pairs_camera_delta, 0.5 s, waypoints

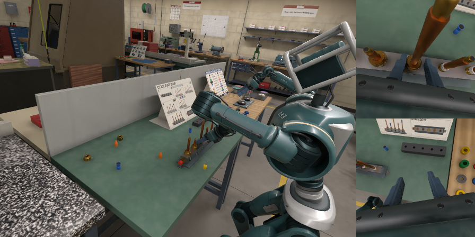R 402 -166 1233, -68 60 43, 22 -40 89, 50. L 124 119 1031, -63 42 66, 61 -26 75, 38. Base. Camera 586, 10 -90 -42

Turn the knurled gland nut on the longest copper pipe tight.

R: position x=+0 y=+0 z=+1 rotation rx=-0.3 ry=+0.4 rz=+0.0 | L: position x=+10 y=+9 z=-17 rotation rx=+0.2 ry=+0.7 rz=+0.1 grip=-1 | base forward=+0 left=-1 turn_left=-0.1
